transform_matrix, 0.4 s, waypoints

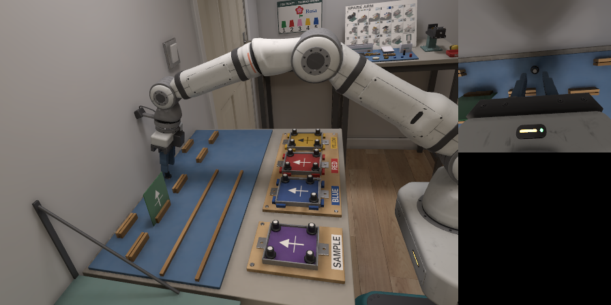R 805 -40 56, 24 -2 -97, -5 -100 1, 32. Base. Camera 403 676 506, 25 -84 -48, -97 -21 -13
matrix: 0.970 -0.051 0.238 0.805 -0.049 -0.999 -0.017 -0.040 0.239 0.005 -0.971 0.056; gripper: 0.032
base: 0.000 0.000 0.000

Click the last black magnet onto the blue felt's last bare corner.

matrix: 0.968 -0.053 0.243 0.813 -0.052 -0.999 -0.012 -0.042 0.244 -0.001 -0.970 0.032
